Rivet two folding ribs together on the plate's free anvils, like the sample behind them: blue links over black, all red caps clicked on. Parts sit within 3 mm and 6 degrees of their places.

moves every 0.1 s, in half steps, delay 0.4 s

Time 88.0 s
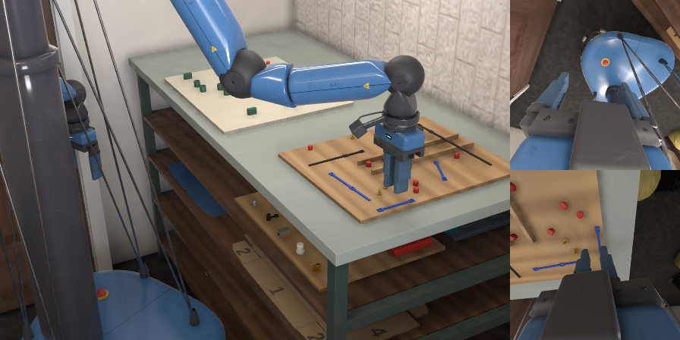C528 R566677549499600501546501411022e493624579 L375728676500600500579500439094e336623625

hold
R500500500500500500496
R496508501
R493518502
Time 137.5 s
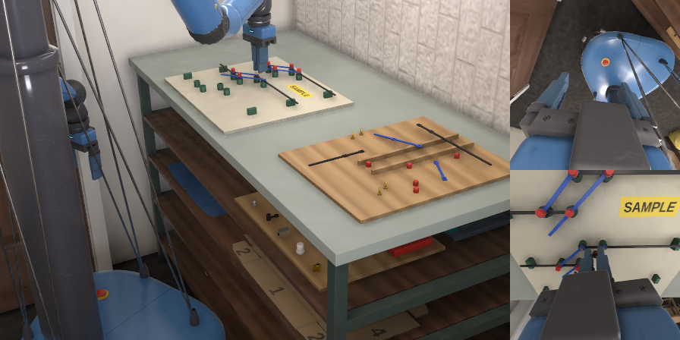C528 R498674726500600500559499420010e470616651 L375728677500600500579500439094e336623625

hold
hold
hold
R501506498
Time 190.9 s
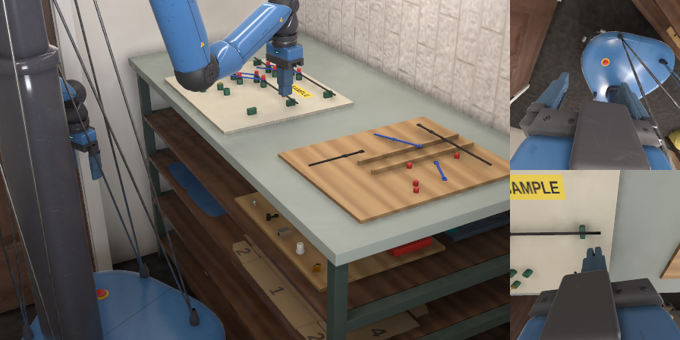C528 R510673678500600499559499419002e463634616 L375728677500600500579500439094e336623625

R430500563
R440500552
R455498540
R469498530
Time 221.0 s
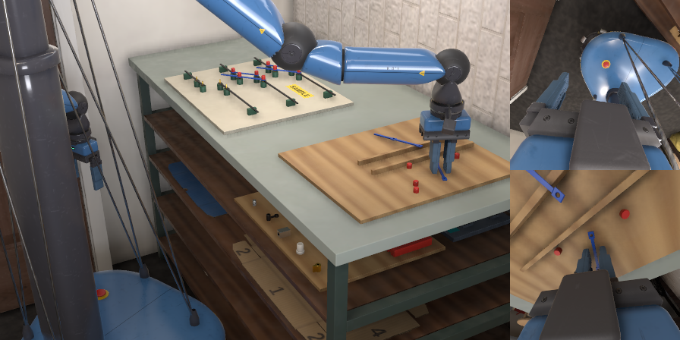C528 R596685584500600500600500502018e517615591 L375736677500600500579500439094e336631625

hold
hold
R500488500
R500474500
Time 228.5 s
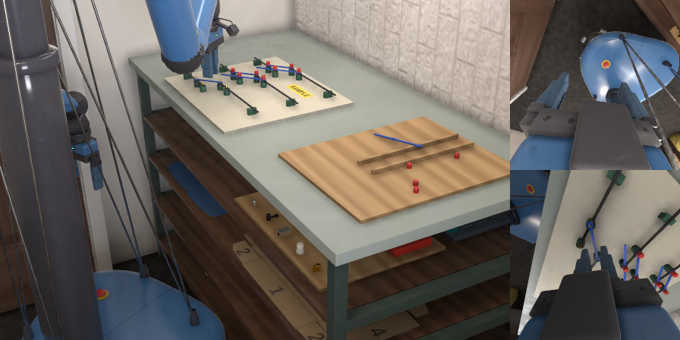C528 R466674718500600500541500591022e456634640 L375736677500600500579500439094e336631625

R610500432499510497500
R608500429499510497500
R605500426497510497500
R604498423497510497500
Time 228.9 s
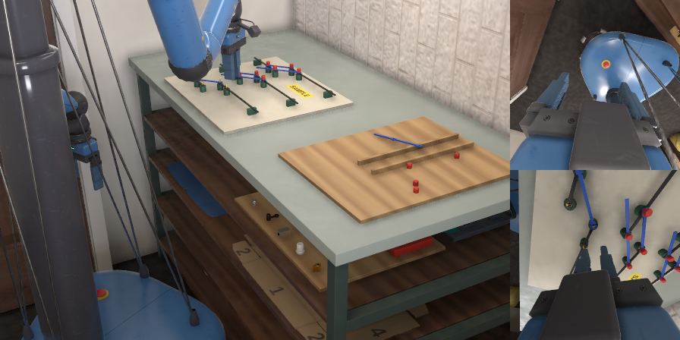C528 R486674706502600499547500588022e462637632 L375736677500600500579500439094e336631625

R603500421499510497500
R601500420499510497500
R600500418497510497500
R598498415497510497500
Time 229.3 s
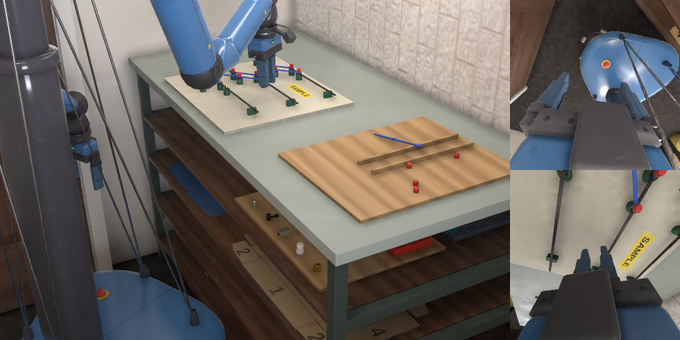C528 R509674690503600498554500584022e469638625 L375736677500600500579500439094e336631625

R595498412497512497500
R593500411497512497500
R592500409499510497500
R590498408499510497500
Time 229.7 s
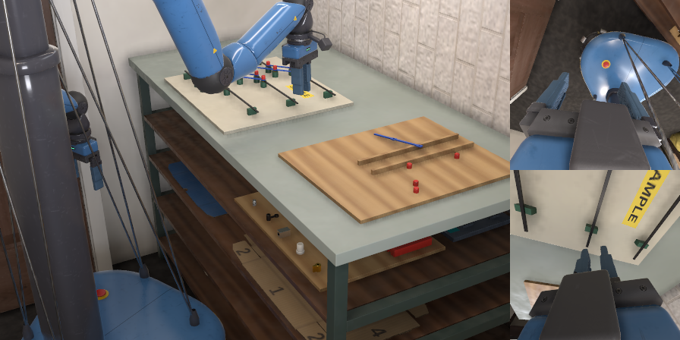C528 R532674672504600497560500580022e475638620 L375736677500600500579500439094e336631625

R587498405497510497500
R585498404497510497500
R578500406497510497500
R570500412497510497500
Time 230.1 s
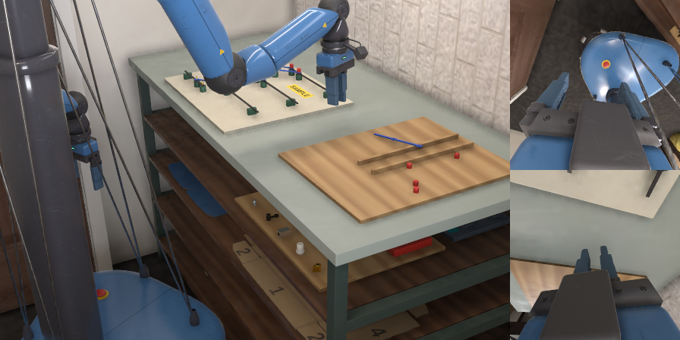C528 R552674652505600496566500575022e484636615 L375736677500600500579500439094e336631625

R560504423499508497500
R549508436499506497500
R538512451499504497500
R527512463499504497500
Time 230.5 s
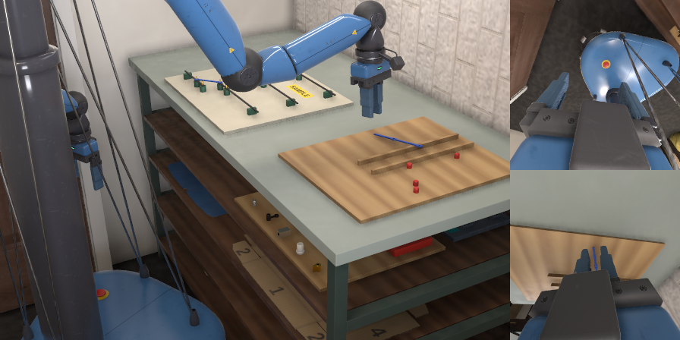C528 R570674631506600493572500569022e494633610 L375736677500600500579500439094e336631625

R516510478
R508506490
R503502497
hold
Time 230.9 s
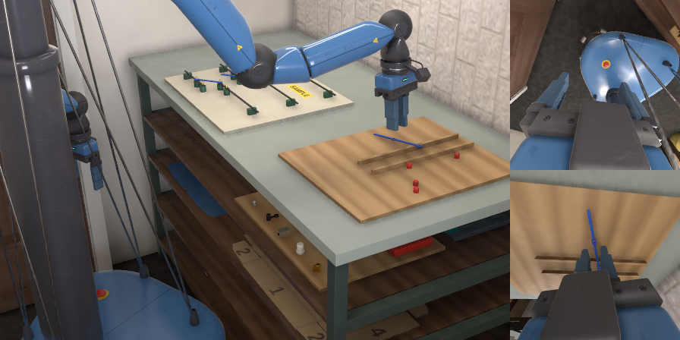C528 R580676618507600493575500566022e499630606 L375736677500600500579500439094e336631625

hold
R500510500500500500496
R502520501
R502520501
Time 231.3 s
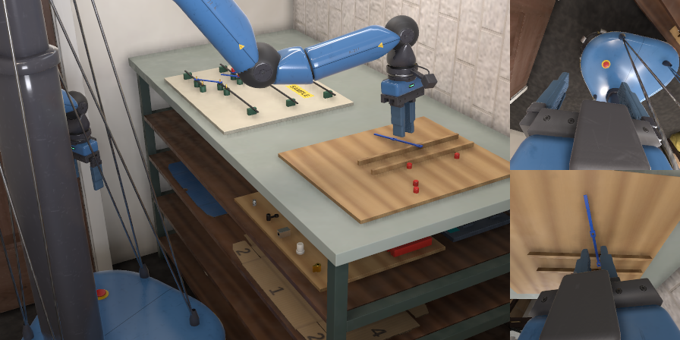C528 R582677616507599492576500566022e500630606 L375736677500600500579500439094e336631625

R500516500
R500512500
R500508500
hold
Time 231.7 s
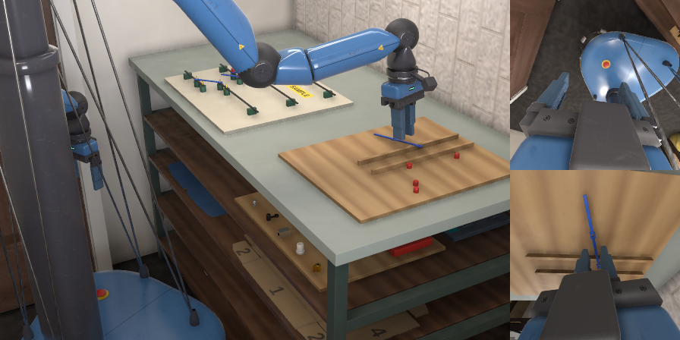C528 R582680616507599492576500566018e500630606 L375736677500600500579500439094e336631625

hold
R500500500500500500482
hold
hold
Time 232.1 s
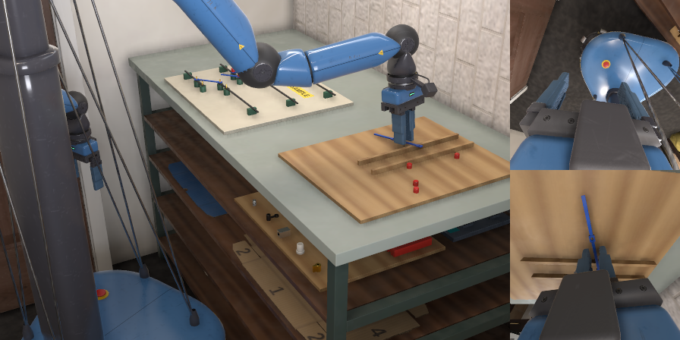C528 R582683616507599492576500566018e499630606 L375736677500600500579500439094e336631625

hold
hold
hold
hold
hold
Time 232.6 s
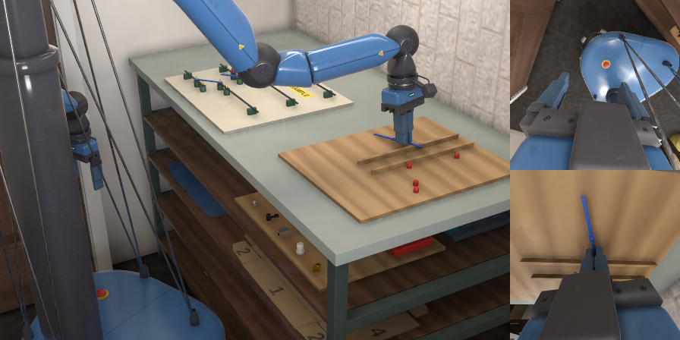C528 R582683616507599492576500566004e499630606 L375736677500600500579500439094e336631625

R500490500
R497480501
R494472506503500503500
R489470515504500506500
R480474529506498506500
R466480545506494506500
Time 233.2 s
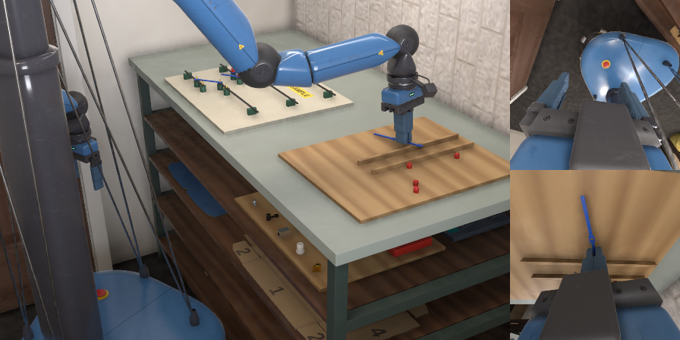C528 R582681616507599492576500566004e499630606 L375736677500600500579500439094e336631625

R449490563506492506500
R435496579506492506500
R422500592505490504500
R414500598503490503500
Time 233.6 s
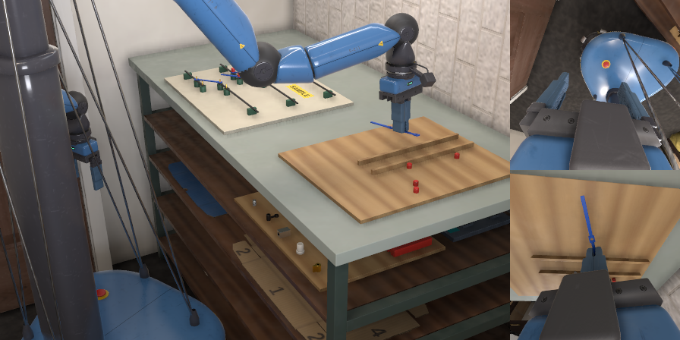C528 R578676621504600496575500566004e498630607 L375736677500600500579500439094e336631625

R410500598501490503500
R408500598500488500500
R405500594500488500500
R402500591502488501500
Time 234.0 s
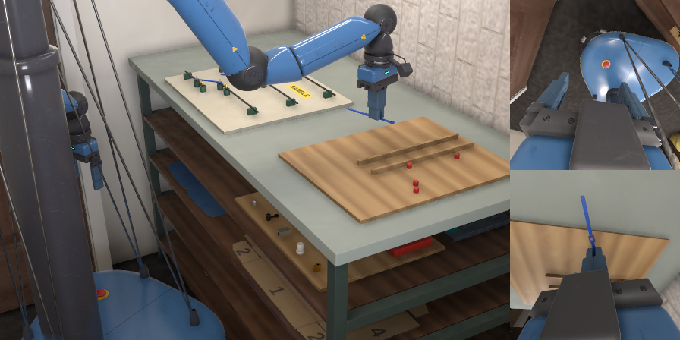C528 R563675639501600500570500572004e489635612 L375736677500600500579500439094e336631625

R399502586501488503500
R397500586501488503500
R395500585500490500500
R394500582500490500500
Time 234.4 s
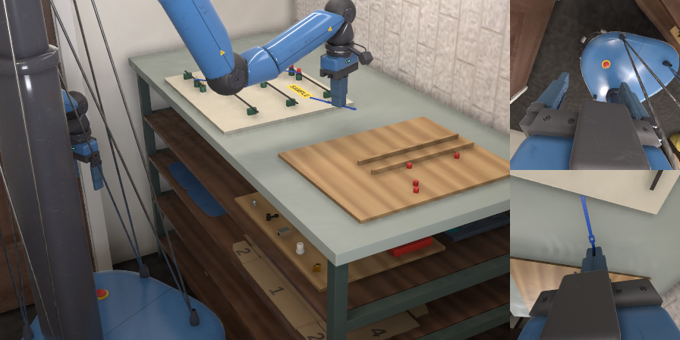C528 R543675660501600499563500577004e478638617 L375736677500600500579500439094e336631625

R392500577502488501500
R390500575501488503500
R386500573501488503500
R388500570502488501500
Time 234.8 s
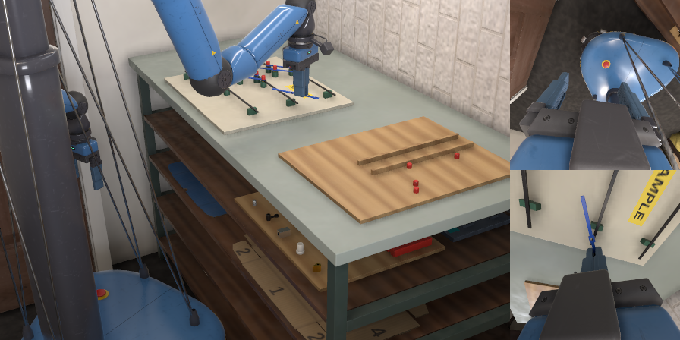C528 R520675679501600499556500583004e469639621 L375736677500600500579500439094e336631625

R390500564500490500500
R396500558499490502500
R410500548501492503500
R426500538502494501500
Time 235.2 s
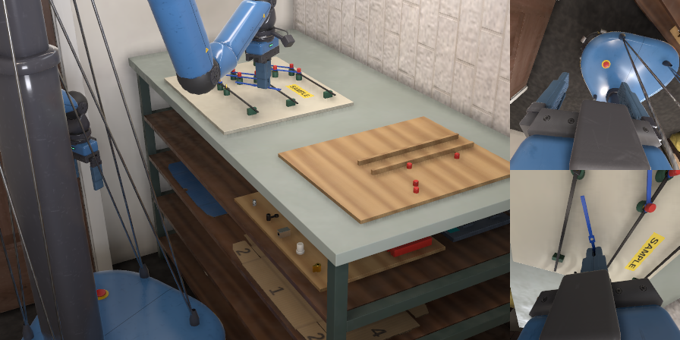C528 R495675695500600500549500587004e462639626 L375736677500600500579500439094e336631625

R444498529502494501500
R457498521
R473500512500498500500
R487500506500498500500
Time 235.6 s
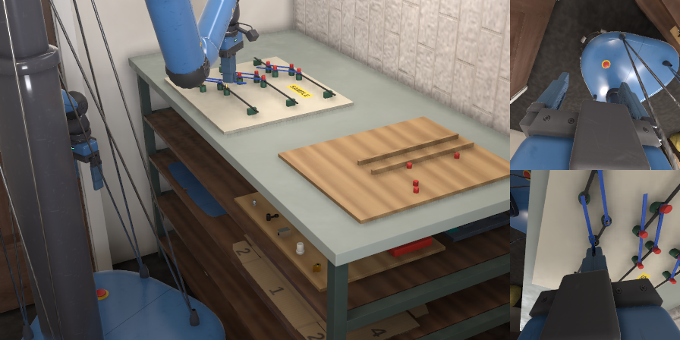C528 R473675706500600500543500590004e457638632 L375736677500600500579500439094e336631625

R497500503
hold
hold
R500506500
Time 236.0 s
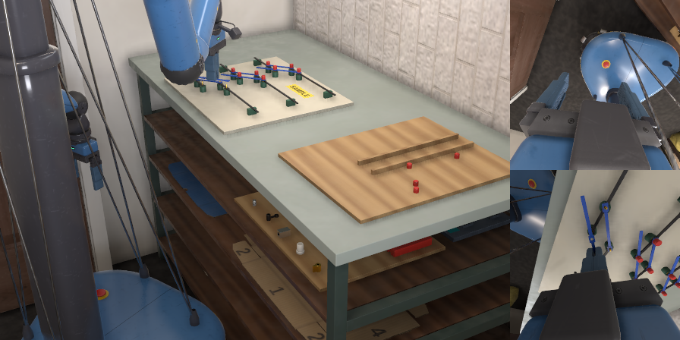C528 R465675710500600500540500592004e455637634 L375736677500600500579500439094e336631625

R497512501
R498512499
R500508500
R500508500
R500510500
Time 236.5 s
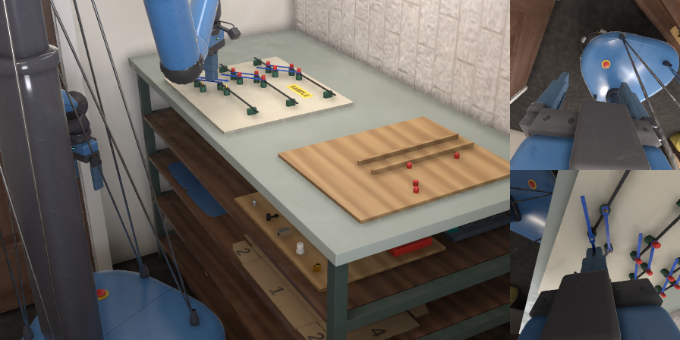C528 R465676711500600500540500592004e455637634 L375736677500600500579500439094e336631625

R500510500
R500508500
hold
R500502500
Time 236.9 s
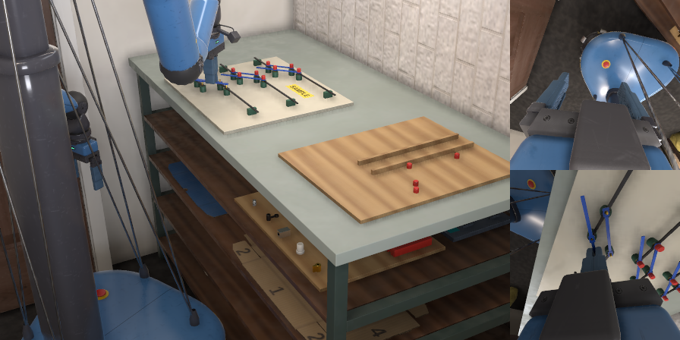C528 R465678711500600500540500592004e455637633 L375736677500600500579500439094e336631625

R500502500
hold
hold
R500500500500500500510
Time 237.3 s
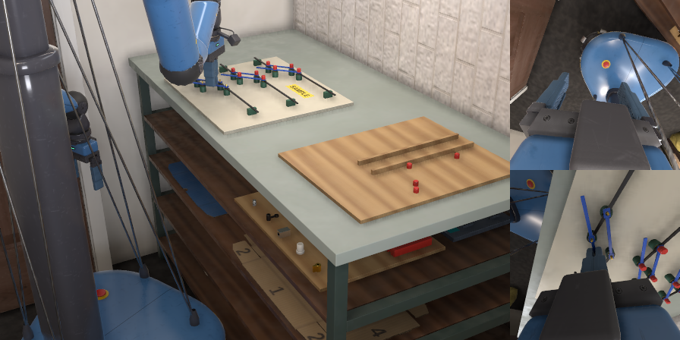C528 R465680711500600500540500592004e455637633 L375736677500600500579500439094e336631625

R500500500500500500509
hold
hold
hold
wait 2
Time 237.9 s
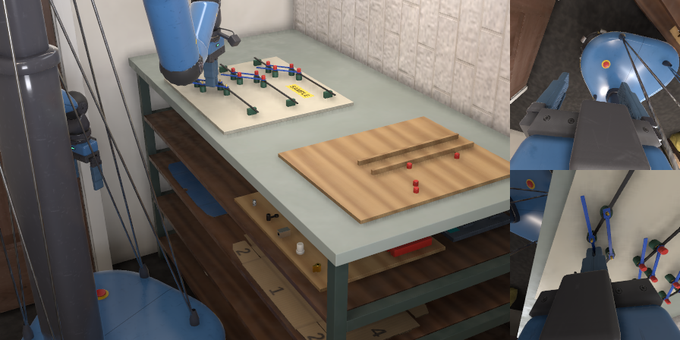C528 R465680711500600500540500592004e455637633 L375736677500600500579500439094e336631625

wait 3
R500492500500500500509
R501484498
R505480497500504500500
R512478496500508500500
R529480491500518500500
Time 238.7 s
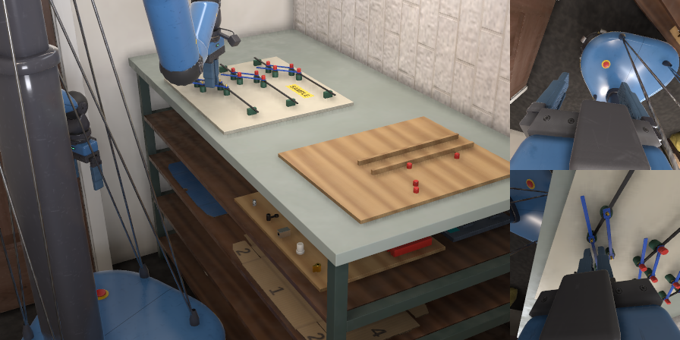C528 R465680711500600500540500592013e455637633 L375736677500600500579500439094e336631625

R544486483500530500500
R561492474500542500500
R578496469500552500500
R591500461500560500500
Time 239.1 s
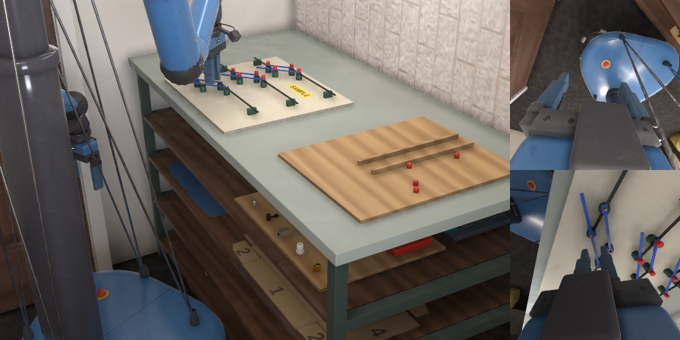C528 R467675710500600500544500590022e456637633 L375736677500600500579500439094e336631625

R598500453500566500500
R600500449498570499500
R598500447498570499500
R598500442500570500500
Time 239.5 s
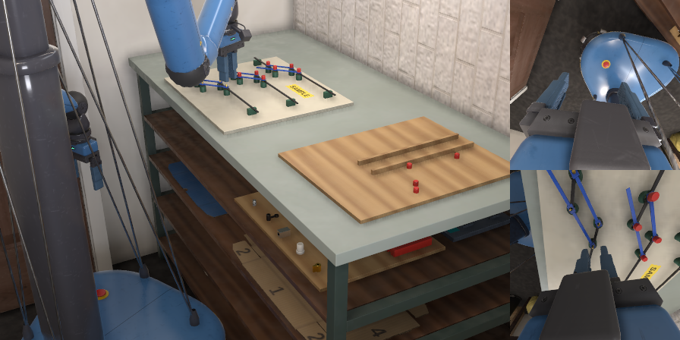C528 R482674704500600500572500569022e461638630 L375736677500600500579500439094e336631625

R595500439500570500500
R591498436499570497500
R590498433499570497500
R587500430500570500500
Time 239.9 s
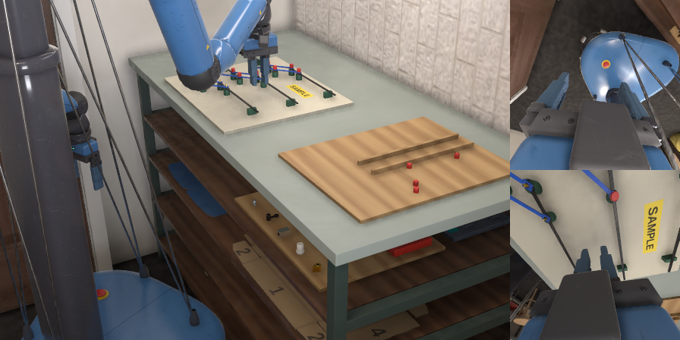C528 R504674693500600500597500523022e467639625 L375736677500600500579500439094e336631625

R586500428500570500500
R583500424498570499500
R579500421498570499500
R575498416501570498500
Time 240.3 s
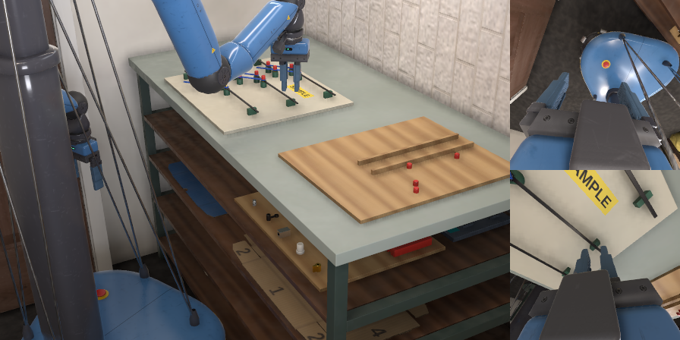C528 R524674678500600500595500469022e473638621 L375736677500600500579500439094e336631625

R571498414501568498500
R568500411498568499500
R567500409498570499500
R563500407498570499500
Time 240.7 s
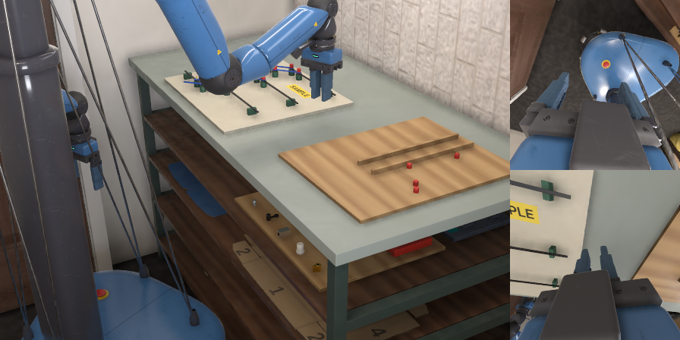C528 R542674661499600500566501425022e480638616 L375736677500600500579500439094e336631625

R557498405500570500500
R554498402500570500500
R553498400498570499500
R549500398498570499500
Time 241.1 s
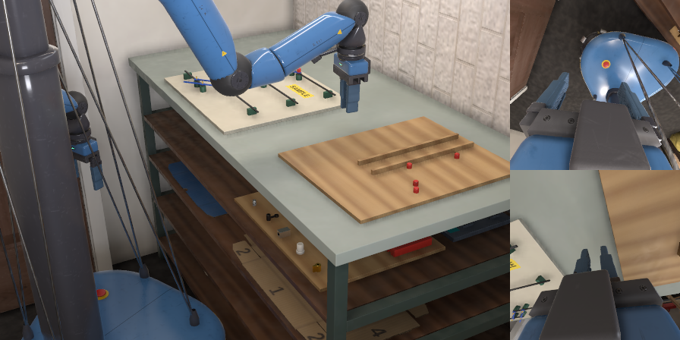C528 R557674641500600500518500402022e487636611 L375736677500600500579500439094e336631625

R543500398499570497500
R538498401499566497500
R533500408500560500500
R529506421500552500500
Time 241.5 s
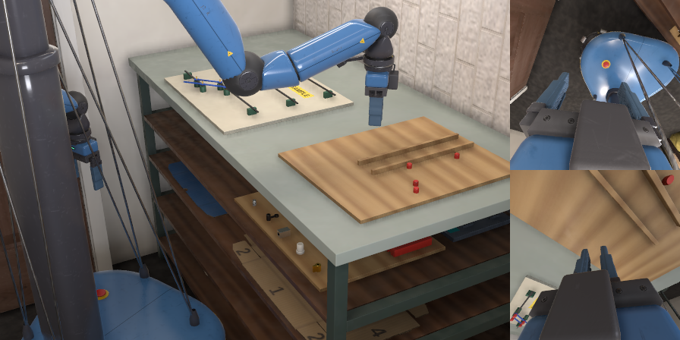C528 R569674619499600500465500406022e494633604 L375736677500600500579500439094e336631625

R522510434498544499500
R515514448498534499500
R511516461500526500500
R506512477500516500500
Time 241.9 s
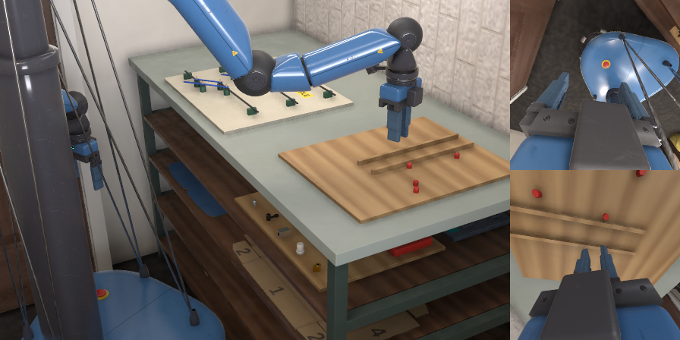C528 R577674598500600501425500434022e499630596 L375736677500600500579500439094e336631625

R504508489
R501504496498502499500
hold
hold
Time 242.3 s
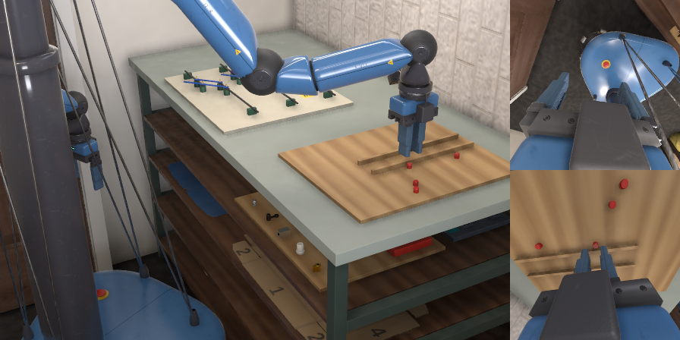C528 R580677588499600500411500454022e502629593 L375736677500600500579500439094e336631625

hold
R499506502
R499514502
R500520500
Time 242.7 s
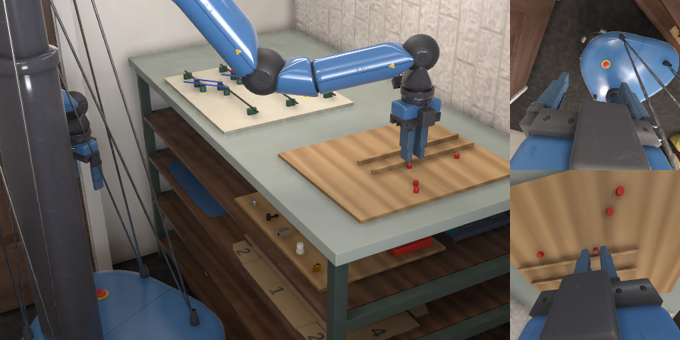C528 R581678587500600500410500456022e502629593 L375736677500600500579500439094e336631625

R500522500
R500520500
R500512500
R500506500
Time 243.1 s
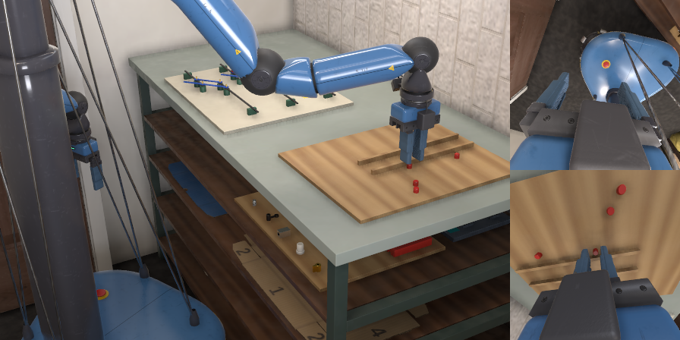C528 R581681587500600499410500456022e501629593 L375736677500600500579500439094e336631625

hold
hold
R500500500501500498478
hold
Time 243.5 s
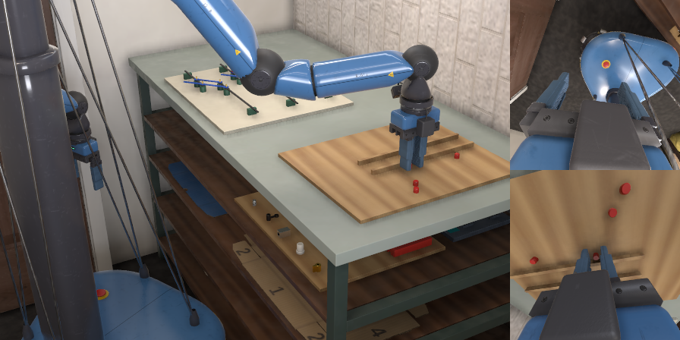C528 R581684587500600499410500455022e501629593 L375736677500600500579500439094e336631625

R500500500
hold
hold
hold
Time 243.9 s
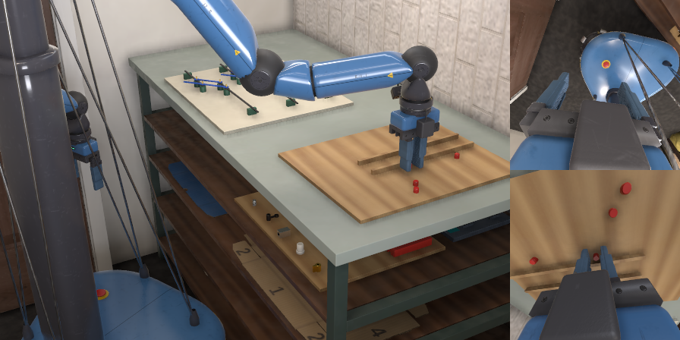C528 R581684587500600500410500455018e501629593 L375736677500600500579500439094e336631625

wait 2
R500488500
R499474502
R498464506500498500500
R495462515499496502500
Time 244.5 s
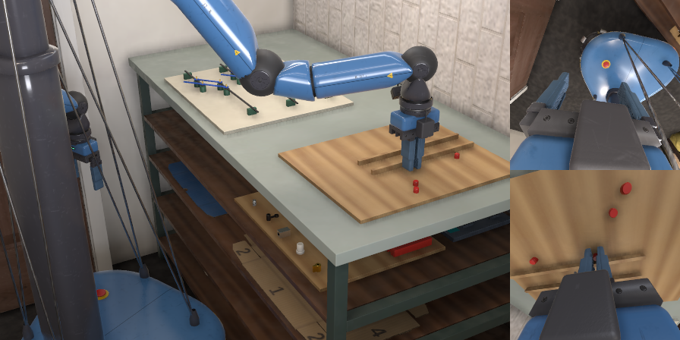C528 R581684587501600500410500455010e501629593 L375736677500600500579500439094e336631625

R489466532501492503500
R482474553502486501500
R473488573500480500500
R467496592500474500500
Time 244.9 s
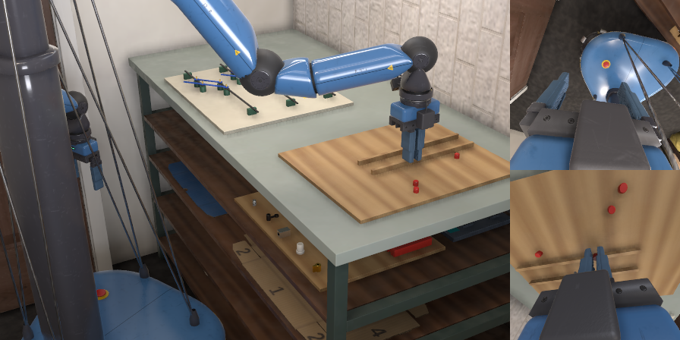C528 R580677589500600500411500454010e501629594 L375736677500600500579500439094e336631625

R457500608500470500500
R449500618500468500500
R444500621500466500500
R441500617502466501500
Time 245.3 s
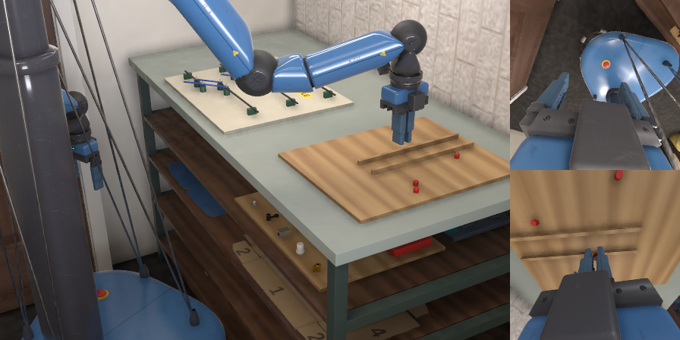C528 R575674604500600500419500442010e497632599 L375736677500600500579500439094e336631625

R437500616501466503500
R434500615501466503500
R429500611502466501500
R425500610500464500500
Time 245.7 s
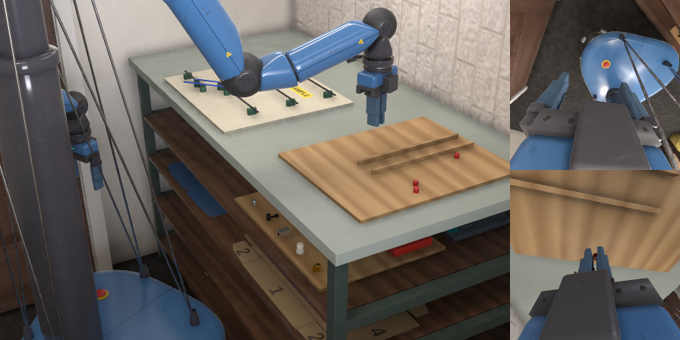C528 R563674630501600500436500423010e489636608 L375736677500600500579500439094e336631625

R420500606500464500500
R417500603502466501500
R414500600502468501500
R410500596501466503500
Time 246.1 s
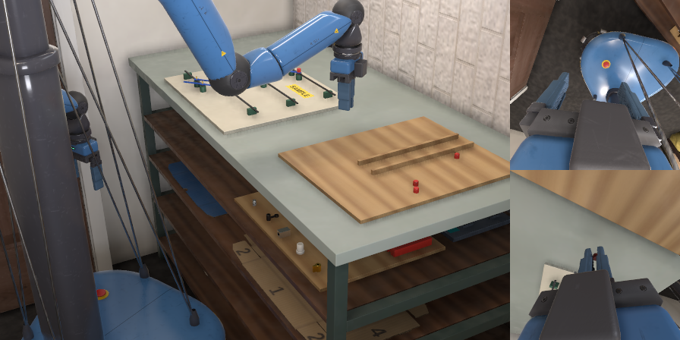C528 R548674655500600499459500409010e481637616 L375736677500600500579500439094e336631625

R405500593501466503500
R402498589500466500500
R399498586500466500500
R398500584502466501500
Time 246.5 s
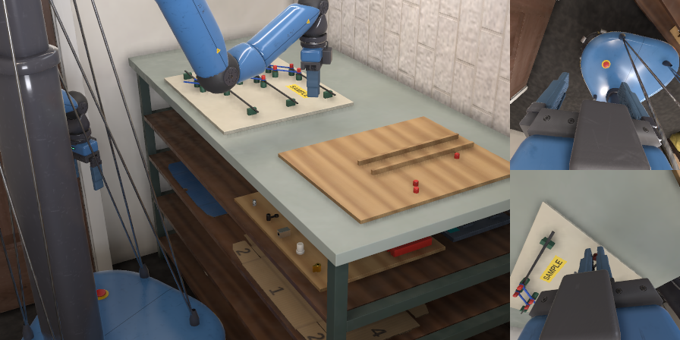C528 R528674677500600500484500401010e475638622 L375736677500600500579500439094e336631625

R395500579502466501500
R391500573501466503500
R390500570499466502500
R389500566500466500500
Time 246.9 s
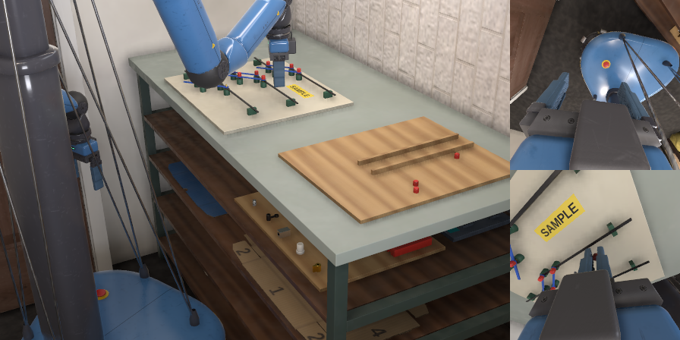C528 R506674696501600500510500401010e468637629 L375736677500600500579500439094e336631625

R391498560502468501500
R396498551501470503500
R411498544501474503500
R425500534500478500500
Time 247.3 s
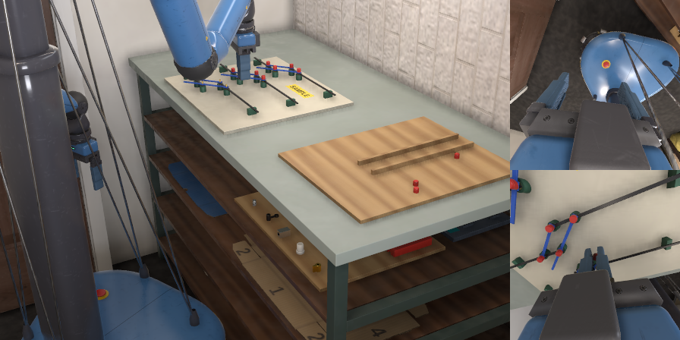C528 R481674712501600499536499407010e461635637 L375736677500600500579500439094e336631625

R440500526500484500500
R458500519502488501500
R475498513502492501500
R488500504
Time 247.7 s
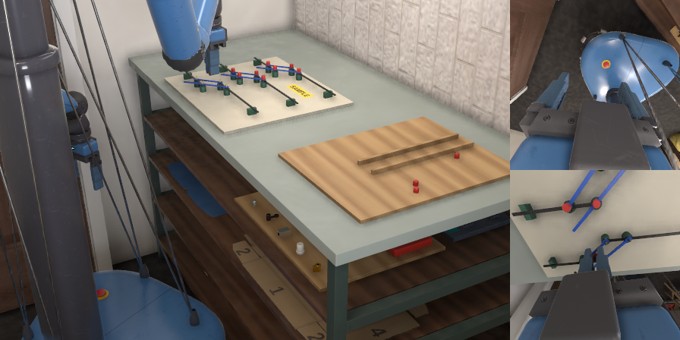C528 R461674722500600500554499416010e454631644 L375736677500600500579500439094e336631625

R496500501
hold
hold
R500506500
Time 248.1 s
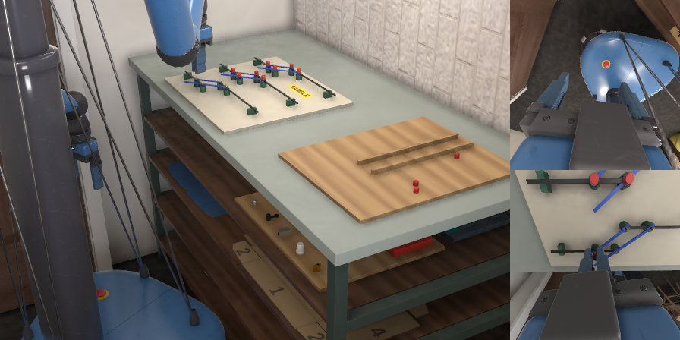C528 R455674725500600500559500419010e452630646 L375736677500600500579500439094e336631625

R500510500
R500512500
R500510500
R501510498
R499512497
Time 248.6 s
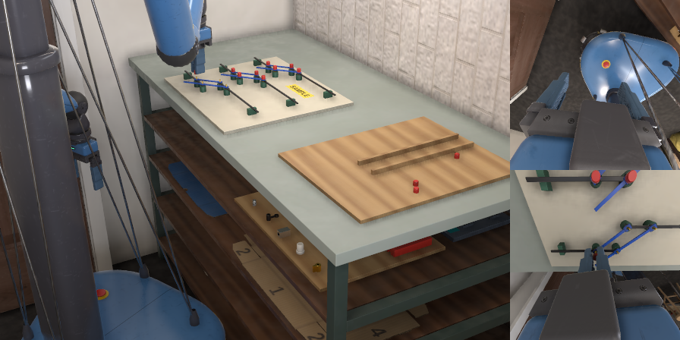C528 R454675725500600500559500419010e452630646 L375736677500600500579500439094e336631625

R500516500
R500518500
R500518500
hold
